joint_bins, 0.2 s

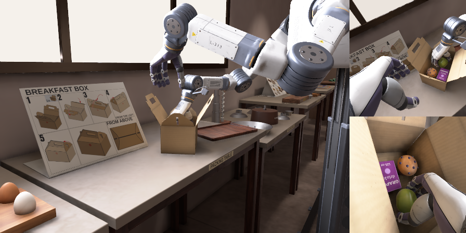R joints 40 13 -55 77 36 -71 7, 552 -17 846, -20 -17 -97, 74 62 -26, 54, tips 16 12 125, 21 80 125, 5 80 125, -13 74 122, -28 76 109. L joints 39 45 -19 90 86 -82 -15, 566 261 1081, -16 -31 -94, -75 65 -8, 59, tips 15 -10 125, 21 -84 126, 4 -84 125, -12 -85 122, -27 -87 109. Torso joints 808. Base. Camera 457 1116 1138, 12 -97 -19, -99 -12 0

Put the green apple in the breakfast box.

127 127 128 124 127 131 127 104 128 128 128 128 128 128 128 128 128 128 128 128 128 128 128 128 128 128 128 128 128 128 158 128 128 128 128 128 128 128 128 128 128 128 128 128 128 128 128 128 128 128
